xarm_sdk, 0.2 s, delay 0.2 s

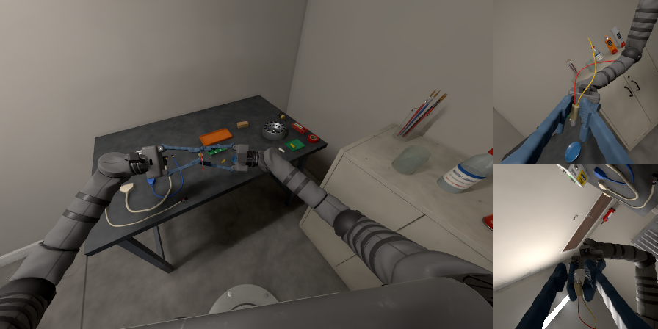R 542 90 214, 5 99 16, -72 14 -68, 30. L 511 99 248, 11 -99 0, -70 -7 -71, 12. Camera 99 -10 626, 68 -8 -73, -12 -99 0
right.set_servo_cartesian([542.2, 89.8, 213.9, -77.0, 45.8, 6.5])
right.set_gripper_position(209)
left.set_servo_cartesian([511.0, 99.1, 247.6, -90.2, -45.0, -173.6])
left.set_gripper_position(84)

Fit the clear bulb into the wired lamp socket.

right.set_servo_cartesian([543.1, 73.5, 211.4, -79.4, 46.2, 4.7])
left.set_servo_cartesian([511.3, 98.1, 247.0, -90.6, -45.2, -173.4])
left.set_gripper_position(2)
